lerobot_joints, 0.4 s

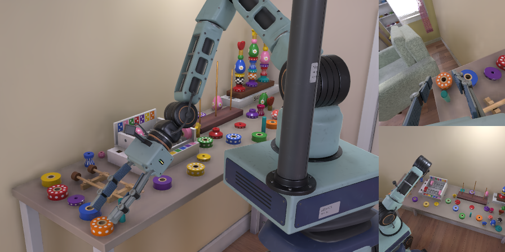R joints 6 58 39 135 113 21 -21, 239 382 54, -19 76 -62, 97 24 -1, 61. Torso joints 380. Base. Camera -613 630 591, 82 -44 -36, -47 -88 1
{"j1.pos": 5.6, "j2.pos": 57.6, "j3.pos": 39.1, "j4.pos": 134.7, "j5.pos": 113.3, "j6.pos": 21.2, "j7.pos": -20.9, "grip.pos": 44, "t1.pos": 379.9, "forward.pos": 0.0, "left.pos": 0.0, "turn_left.pos": 0.0}

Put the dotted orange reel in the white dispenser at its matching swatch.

{"j1.pos": 4.5, "j2.pos": 58.9, "j3.pos": 37.6, "j4.pos": 133.8, "j5.pos": 113.7, "j6.pos": 22.0, "j7.pos": -22.1, "grip.pos": 44, "t1.pos": 379.9, "forward.pos": -0.2, "left.pos": -0.3, "turn_left.pos": 0.0}
